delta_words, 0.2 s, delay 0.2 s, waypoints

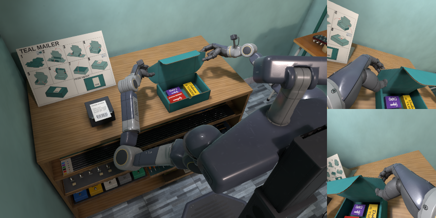R 219 843 1124, -84 50 -21, -24 0 97, 25, tips 15 27 124, 24 67 125, 6 67 125, -10 40 66, -21 39 59. L -57 840 995, 70 50 51, 59 0 -81, 24, tips 15 -27 124, 24 -66 125, 6 -66 125, -10 -40 66, -21 -39 60. Base. Camera 1839, 1 75 66, 100 -1 0

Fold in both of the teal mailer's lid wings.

R left 1 tipaway 0 close 7t500505500i500495500m500495500r500500500l501500499 L ccw 1 close 6t500496500i500504500m500505500r500500500l500500500 B500499500
